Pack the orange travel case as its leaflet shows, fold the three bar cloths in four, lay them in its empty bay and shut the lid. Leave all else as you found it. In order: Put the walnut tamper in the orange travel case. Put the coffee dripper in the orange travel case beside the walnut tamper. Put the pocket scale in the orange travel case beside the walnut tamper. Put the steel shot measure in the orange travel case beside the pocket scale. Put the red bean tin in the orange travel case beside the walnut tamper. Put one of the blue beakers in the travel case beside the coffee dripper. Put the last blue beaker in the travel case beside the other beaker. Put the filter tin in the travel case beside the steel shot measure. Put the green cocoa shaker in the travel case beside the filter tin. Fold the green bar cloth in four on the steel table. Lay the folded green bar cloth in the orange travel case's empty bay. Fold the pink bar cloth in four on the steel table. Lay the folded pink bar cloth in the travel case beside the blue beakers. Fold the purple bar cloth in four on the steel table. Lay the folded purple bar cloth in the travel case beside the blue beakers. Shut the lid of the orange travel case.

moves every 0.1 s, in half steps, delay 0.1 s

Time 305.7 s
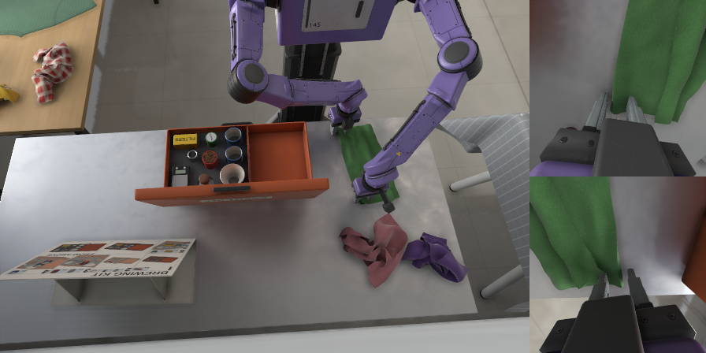C567 R560776411500600500402500480036e484688398 L573776348500600500598500520036e619679404

hold
R500500502
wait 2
R500502500 L500502500
R500504500 L500504500
R500506500 L500506500
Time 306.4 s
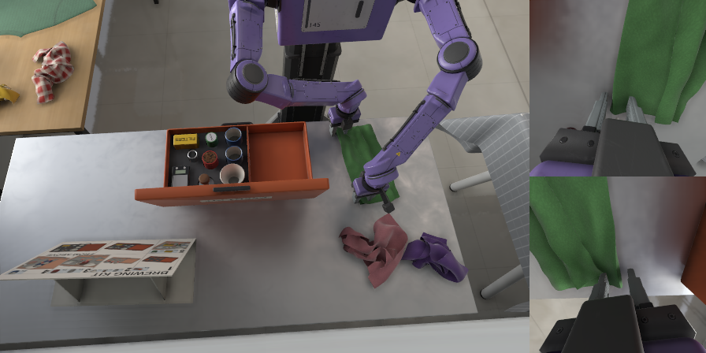C567 R560776411500600500402500480036e484688398 L573776348500600500598500520036e619679404

R500506500500500500495 L500506500500500500495
R502504500 L502506502
R504504500500500500495 L504504502500500500494
L504504502
R504504500500500500495 L504502500500500500495
